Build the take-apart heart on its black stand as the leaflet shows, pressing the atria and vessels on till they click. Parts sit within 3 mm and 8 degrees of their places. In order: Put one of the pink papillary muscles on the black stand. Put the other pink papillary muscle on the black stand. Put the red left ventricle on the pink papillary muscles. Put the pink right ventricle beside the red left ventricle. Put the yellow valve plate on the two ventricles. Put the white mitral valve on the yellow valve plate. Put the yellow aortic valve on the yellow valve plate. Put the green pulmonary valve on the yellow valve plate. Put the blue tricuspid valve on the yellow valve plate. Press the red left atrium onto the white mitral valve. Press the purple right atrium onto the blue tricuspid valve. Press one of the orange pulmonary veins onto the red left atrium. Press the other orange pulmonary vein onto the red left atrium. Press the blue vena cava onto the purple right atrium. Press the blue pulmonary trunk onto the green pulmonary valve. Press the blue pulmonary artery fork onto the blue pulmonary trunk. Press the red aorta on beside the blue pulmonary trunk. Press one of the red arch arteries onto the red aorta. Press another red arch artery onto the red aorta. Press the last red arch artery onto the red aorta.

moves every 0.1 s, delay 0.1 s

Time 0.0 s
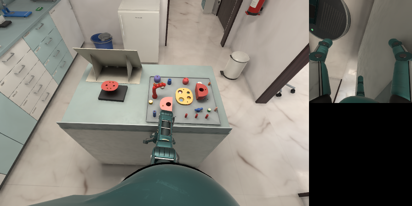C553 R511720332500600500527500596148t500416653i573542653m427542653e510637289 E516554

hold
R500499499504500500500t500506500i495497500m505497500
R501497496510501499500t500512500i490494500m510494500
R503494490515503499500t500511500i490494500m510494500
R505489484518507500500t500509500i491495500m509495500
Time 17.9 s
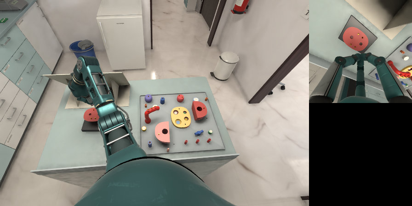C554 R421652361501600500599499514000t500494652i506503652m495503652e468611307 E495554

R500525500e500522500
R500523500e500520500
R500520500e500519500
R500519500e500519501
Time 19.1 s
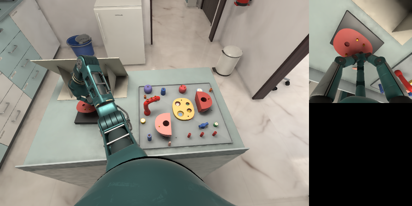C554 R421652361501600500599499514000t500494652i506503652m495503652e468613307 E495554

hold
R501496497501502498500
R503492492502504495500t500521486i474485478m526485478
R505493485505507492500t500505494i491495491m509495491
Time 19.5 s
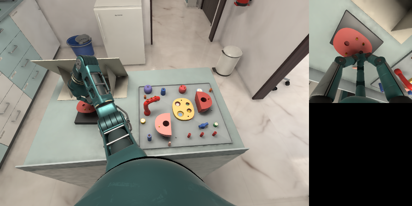C554 R421651360502600502599497512000t500494652i506503652m495503652e467613307 E495554

R507497479508510489500t500490499i508504499m492505499
R509502473511514486500t500486501i512507501m488507501
R512506468514516484500t500488502
R514512464517518483500
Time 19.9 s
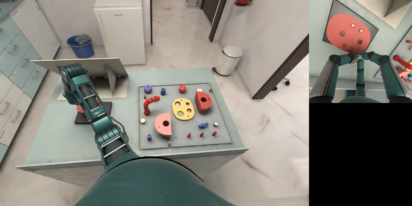C554 R424650353517598510599483498009t500486651i511506651m490506651e465621298 E495554

R516516462520519482500m497502500
R516518464521518483500
R515519467520516485500
R512520473518513487500
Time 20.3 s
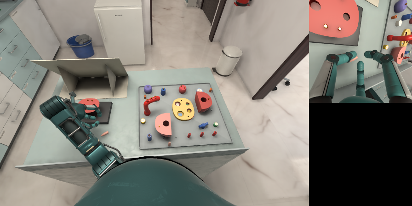C554 R432656337547583529586465462024t500479653i518510653m483510652e464633279 E495554

R510521479515509490500
R507520486510506493500
R504517492506503496500
R502509497
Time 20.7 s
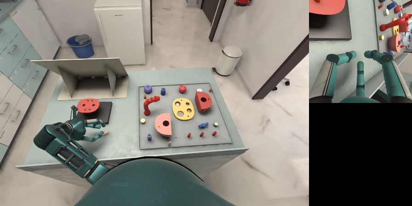C554 R436664329560571537576464445024t500479653i518510653m482510652e467639266 E495554

R501504499
hold
R500500500
R500500500
R498503499
R497506498
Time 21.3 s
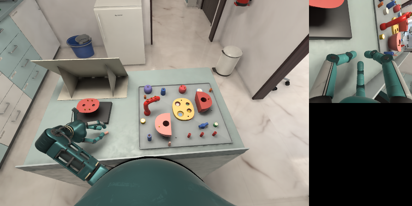C554 R437665329561570538575464445024t500479653i518510653m482510652e468640265 E495554

R498510499
R499514500
R500516500
R501516500
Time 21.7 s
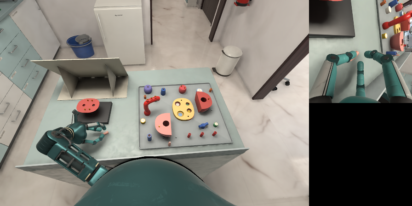C554 R436669328561570538575464445024t500479653i518510653m482510652e469640265 E495554

R501514500
R500510500
R500505500
hold
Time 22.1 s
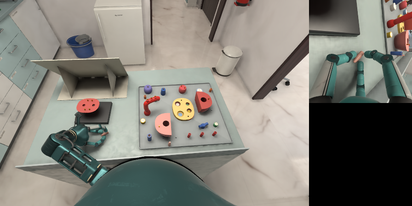C554 R436675328561569538575464445024t500480652i518510653m482510652e470641264 E495554

R500502499
hold
Rt500502501i497498500m502499501
Rt500504501i495497500m504498501
R501503499t500504500m504498500
R501503500t500505500i495497500m505497500
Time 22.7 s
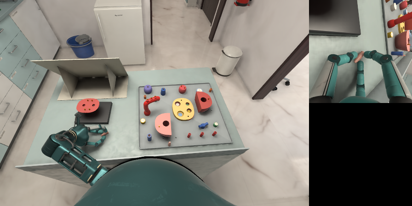C554 R436675328561569538575464445019t500483653i516509653m484509653e470641264 E495554

Rt500505500i495497500m505497500
Rt500499501i495497500m501500500
Rt500498500i495497500
Ri495497499
